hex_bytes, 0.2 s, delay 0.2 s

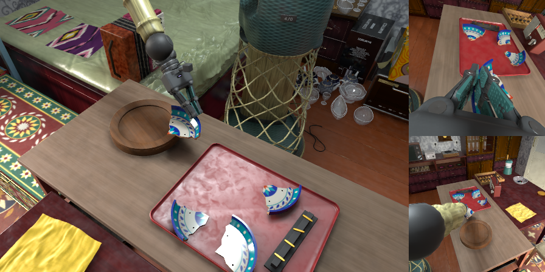R -27 679 746, 48 64 -60, -80 3 -60, 6. Camera 829, 1 73 68, 100 -1 0

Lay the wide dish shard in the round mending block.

6788726846DF80A902FFF
